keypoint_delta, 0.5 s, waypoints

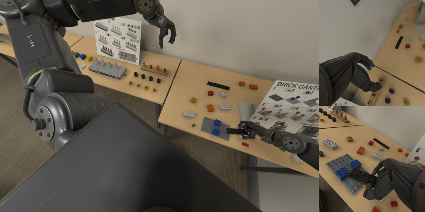R 424 560 149, -33 94 -5, 13 10 99, 16, tips 14 19 91, 14 59 92, 5 38 53, -8 36 47, -18 35 43. L 33 291 486, 0 100 0, -74 0 -67, 45, tips 12 -10 104, 20 -68 105, 5 -68 105, -8 -34 55, -18 -33 50. Base. Camera 1417, 0 88 48, 100 0 0

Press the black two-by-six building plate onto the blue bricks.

R444506556538500468506497432t500505498i501493498m500500500r500500500l500500501 L500500499497500498504500504t500500500i500500500m500500500l501500500 B500500500
